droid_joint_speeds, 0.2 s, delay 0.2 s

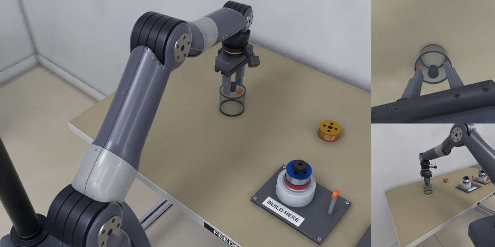R joints -32 56 48 0 75 101, 570 326 86, 0 1 -100, -93 -37 0, 45. Torso joints 516. Base. Camera 49 -527 891, 29 66 -69, 90 -43 -4

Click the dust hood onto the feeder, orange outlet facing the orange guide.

[-0.01, -0.02, 0.04, -0.01, -0.06, -0.04, 0.96, 0.000, 0.000, 0.000, 0.00]
